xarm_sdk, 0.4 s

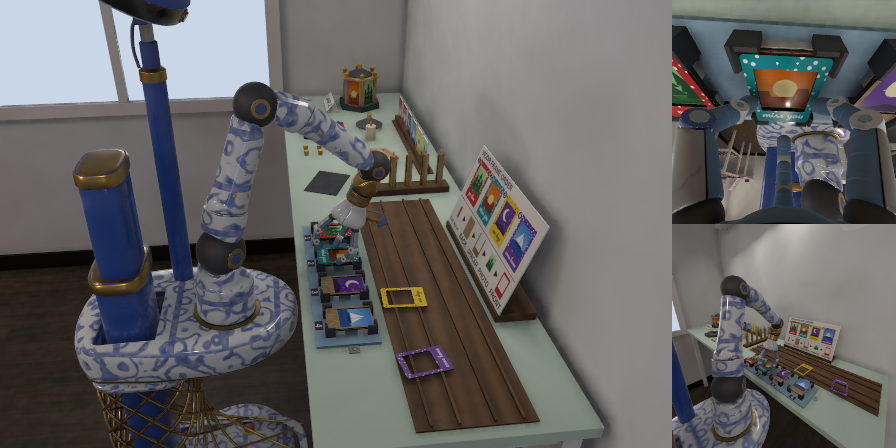R 334 129 51, -42 0 -91, -42 -89 19, 61, tips 0 -41 146, 34 24 146, -28 16 145. Base. Camera 206 -1128 895, 9 85 -52, 99 -11 0
arm.set_servo_cartesian([333.5, 129.5, 50.6, 168.2, 21.9, -29.5])
arm.set_gripper_position(365)
arm.move_thumb(0.0, -41.1, 146.2)
arm.move_index(34.5, 24.0, 146.3)
arm.move_middle(-28.2, 16.1, 144.7)
base.move(0.0, 0.0, 0.0)

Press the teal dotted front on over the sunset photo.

arm.set_servo_cartesian([333.1, 129.9, 42.8, 168.2, 21.8, -29.5])
arm.set_gripper_position(274)
arm.move_thumb(0.0, -34.3, 144.8)
arm.move_index(28.7, 16.4, 144.7)
arm.move_middle(-27.9, 15.9, 144.6)
base.move(0.0, -0.1, 0.0)
